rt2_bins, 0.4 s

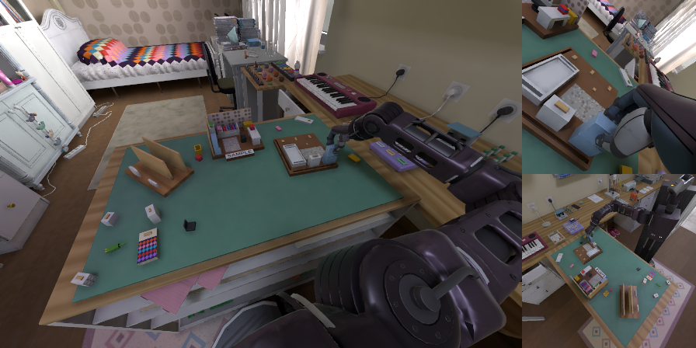R 336 -556 85, 8 -4 -100, 91 -41 9, 11, tips 12 27 104, 19 51 105, 6 50 104, -9 36 47, -18 35 43. Base. Head -38 46. Camera 111 -71 464, 55 -42 -73, -62 -79 -1

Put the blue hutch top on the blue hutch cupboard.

0 128 128 136 128 128 128 199 123 97 144 129 148 135 130 146 136 128 128 128 128 128 128 128 128 128 128 128
